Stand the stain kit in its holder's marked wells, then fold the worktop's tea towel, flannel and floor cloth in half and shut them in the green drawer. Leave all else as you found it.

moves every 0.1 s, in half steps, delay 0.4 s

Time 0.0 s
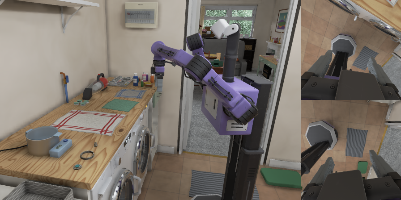C519 R588601672500600500492500600094e565523594 L512585557500600500492500600094e550540483

hold
R500496500 L500496500
R500484500e500484500 L500484500e500484500
R500468500e500468500 L500468500e500468500
R500450500e500452500 L500450500e500452500
R502438500e502446498 L502438500e502444502
R502436500e502444496 L502436500e502442502
R500438500e502444498 L500438500e502442502
R500444500e502444498 L500444500e500444500
R500444500e500446500 L500444500e500444500
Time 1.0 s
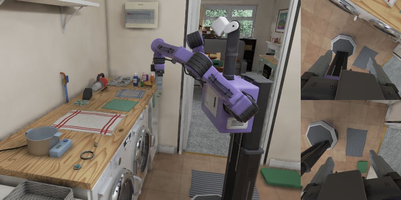C519 R588594672500600500492500600094e565516594 L511578557500600500492500600094e550533483

R500446500e500446500 L500446500e500446500
R500448498e500446500 L500448498e500446498
R500446498e500446500 L500448498e500446498
R500452500e498446502 L500452498e498448498
R500462500e496450504 L500462500e496454496
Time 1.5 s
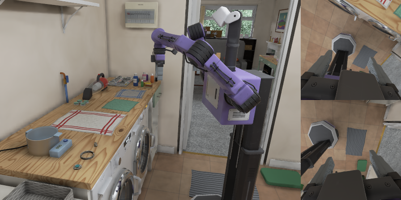C519 R588583672500600500492500600094e566505594 L512567557500600500492500600094e550522483

R500478500 L500478500
hold
hold
hold
hold
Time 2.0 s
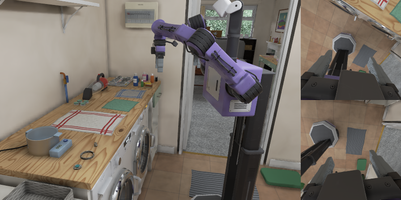C519 R588573672500600500492500600094e565494594 L512557556500600500492500600094e550511483

L498502498500500502500
L492508497497498506500
L479518492493494513500
R500500500 L467526487490490521500e509490505
L452536481489488529500e513486505
L439542474488486537500e517482506
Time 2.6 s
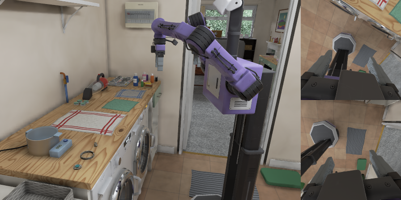C519 R588572672500600500492500600094e565494594 L511557556499600500492500600094e550511482

L428548467486486544500e519480506
L419550458485486550500e521478506
L413550448485488554500e523476508
L408548439488490557500e527474507
L407546431492494557500e531472507
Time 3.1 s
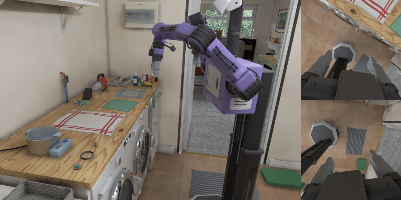C519 R588572672500600500492500600094e565494594 L502564553481598492484505599094e552509483

L414546422495498555500e535470507
L423546413499502550500e539470508
L436548404504506544500e543470508
L454550396509506533500e545470508
L473552386516506523500e545470508
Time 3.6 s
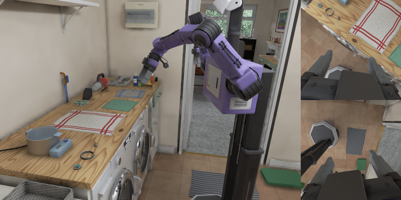C519 R588572672500600500492500600094e565493594 L482575540444580481473505596094e558504485

L494556376523504510500e545470508
L517560370530500497500e545472506
L539560366537492486500e543476506
L556556370542484478500e539482506
L564550379545476471500e531486507
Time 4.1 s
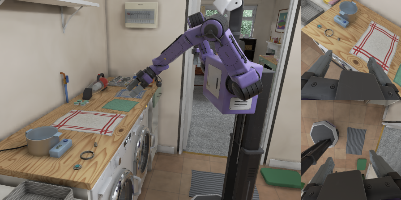C519 R588572672500600500492500600094e565494594 L472586518426566489477491597094e566497487

L568542391545468467500e523490510
L570536399541462464500e517492512
L573528404536458462500e514494515
L579524406532454459500e509498513
L585520405528452457500e509498513
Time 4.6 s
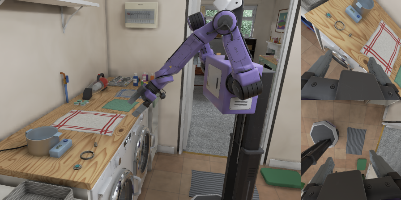C519 R588572672500600500492500600094e565494594 L480596494435576501467470589094e574493486

L591514409522450456500e507498511
L596508412516448456500e507498511
L596504418512448459500e507498509
L593500425508450461500e505498508
L588496433504454463500e505500508
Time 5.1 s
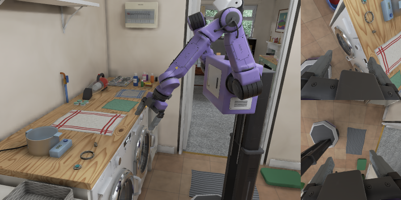C519 R588572672500600500492500600094e565494594 L499602472461592505429466562094e577492487

L583492442503458466500e505500508
L574492451501462470500e505500506
L560492460500468476500e503498506
L547492469498476482500e500498504
L534494479497482486500e500500504
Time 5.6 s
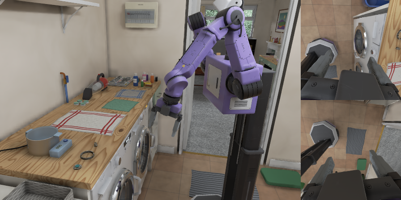C519 R588572672500600500492500600094e565494594 L517602457484599502407484534094e579492488

L521496488e500500504
hold
hold
hold
hold
